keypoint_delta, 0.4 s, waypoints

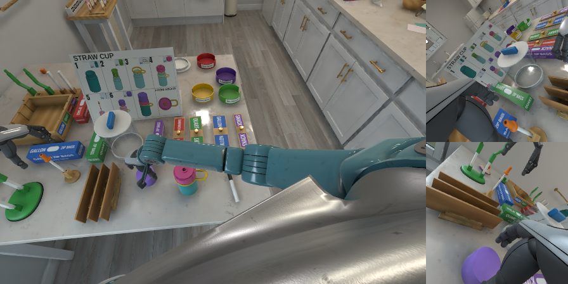R -253 620 303, 0 100 0, -89 0 45, 87, tips 15 -4 125, 21 98 126, 4 99 125. L -550 498 311, 0 100 0, -30 -1 -95, 86, tips 15 3 125, 21 -98 127, 5 -98 125. Base. Camera 1569, 0 82 57, 100 0 0

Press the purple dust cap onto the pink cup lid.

R500532500492500504508500496t500507500i500494500m500496500 L500530499509500531489499468t500480500i500517499m500520500 B500500500
